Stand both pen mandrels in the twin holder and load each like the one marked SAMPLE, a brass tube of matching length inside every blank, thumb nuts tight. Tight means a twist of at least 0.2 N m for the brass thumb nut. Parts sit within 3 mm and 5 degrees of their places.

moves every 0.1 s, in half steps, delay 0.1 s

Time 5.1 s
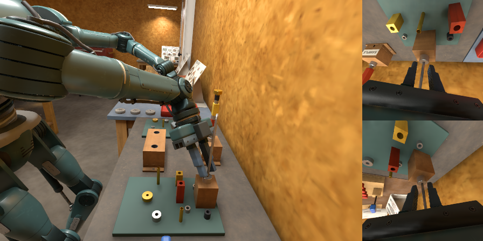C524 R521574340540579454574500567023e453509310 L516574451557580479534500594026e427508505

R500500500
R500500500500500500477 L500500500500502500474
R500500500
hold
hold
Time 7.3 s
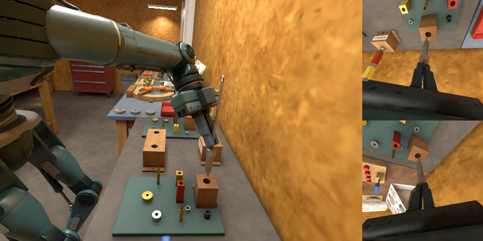C524 R520554342544580458569501573005e451498305 L514554449557580479535500594005e425498507

R466498534500462498500 L467500460
R466500534500462500500 L465500460
R468500534500462502500 L467500460
R468500534502462502500 L467500460
R466500532502462500500 L467500460
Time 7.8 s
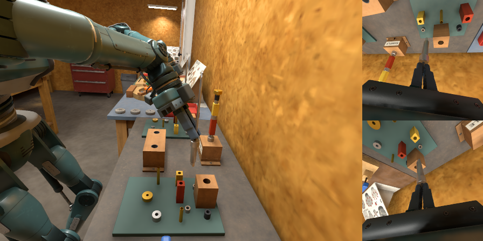C524 R511554351556579476539500592005e448498297 L506554438557579479535500594005e426498506

R466498534500462500500 L467500460
R466498534500462500500 L465502460e511490487
R466500534500462500500 L467502460e511492489
R466500534500462500500 L467498458
R466500532500462500500 L467500460
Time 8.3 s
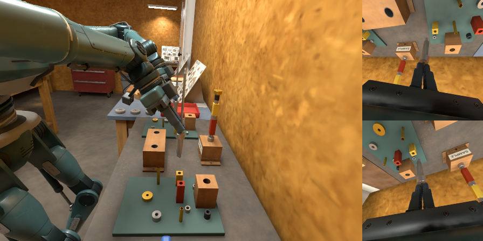C524 R502554360561579498504500600005e444497292 L497555427557580479535500594005e429497503

R464502532500462500500 L467502460
R466500532500462500500 L467502460
R466500534500462500500 L467502460
R466502534500462500500 L469504460
R466502534500462500500 L471506458
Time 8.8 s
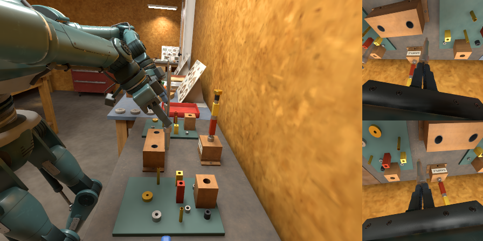C524 R493554370558579519469500595005e442497288 L488555417557580479535500594005e433498498

R466504536500462500500 L475508460
R468508538502462500500 L480508465
R472512538502462500500 L484510473
R476512536500466500500 L491508481
R486506523500478500500 L495504488
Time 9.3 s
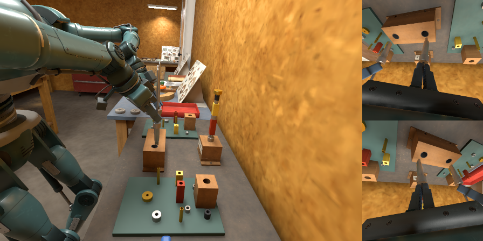C524 R485556379548579538438500578005e442499288 L482558407557580479535500594005e438500491

L498500496
hold
hold
R500514504 L498514502500498500500
R500532506498502500500e509510509 L496530502
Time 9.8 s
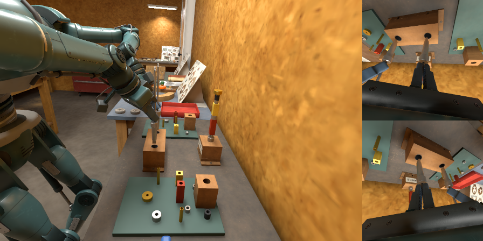C524 R484557381545579541433500574005e442499288 L482558406557580479535500594005e438501491

R500552504e511522513 L498550502e506522496
R500562500 L500560500
R500556498 L500552500
R498540500 L498540500
R498524500 L498526500
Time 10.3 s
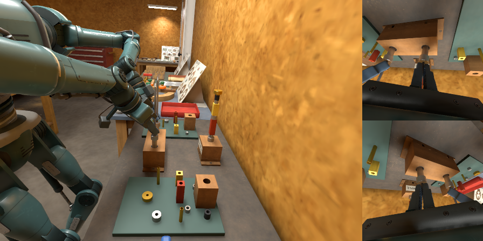C524 R484571382545580540433500574005e444506290 L482572407557580479534500594005e439508490

R500516500 L500514500
L498506500
hold
hold
L500498500
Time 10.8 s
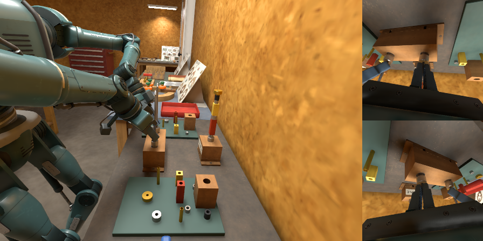C524 R484574382545580540433500575005e444508291 L481575407557580479534500594005e439509489

R498500500 L500500500
R498506500 L500508500
R498512500 L500514500
R500510500502500500500 L500510500
hold
hold
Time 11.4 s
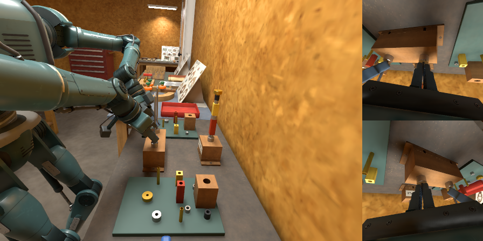C524 R484576382545580540433500575005e444509291 L482576407557580479534500594005e439510489

L500500500
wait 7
R500498500500500500515 L500500500500500500515
R500500500
hold
hold
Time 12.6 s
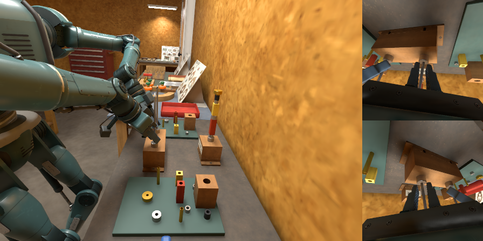C524 R484576382545580540433500575020e444509291 L482576407557580479534500594020e439510489

R500500500500500500504
R487492489 L496500500
R468482472 L492500503
R467470460500508500500 L488498505
R479466459500524500500 L484494505500500502503
